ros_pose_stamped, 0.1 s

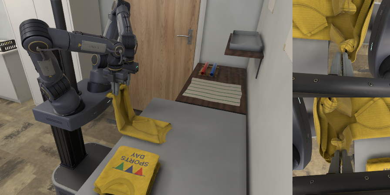R 331 -89 228, -7 0 -100, 100 0 -7, 3. L 330 33 228, -7 0 -100, -100 0 7, 3. Base. Camera 825 -853 693, -35 80 -48, 92 39 -1
right_pose: {position: {x: 0.3308, y: -0.0890, z: 0.2280}, orientation: {x: -0.707, y: -0.706, z: 0.027, w: 0.025}}
right_gripper: {position: 0.0034}
left_pose: {position: {x: 0.3302, y: 0.0333, z: 0.2278}, orientation: {x: 0.707, y: -0.706, z: -0.024, w: 0.026}}
left_gripper: {position: 0.0027}
base: {forward: 0.0000, left: 0.0000, turn_left: 0.000}

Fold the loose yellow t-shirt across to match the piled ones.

right_pose: {position: {x: 0.3690, y: -0.0902, z: 0.2242}, orientation: {x: -0.706, y: -0.705, z: 0.047, w: 0.047}}
right_gripper: {position: 0.0052}
left_pose: {position: {x: 0.3688, y: 0.0311, z: 0.2241}, orientation: {x: 0.706, y: -0.705, z: -0.047, w: 0.045}}
left_gripper: {position: 0.0058}
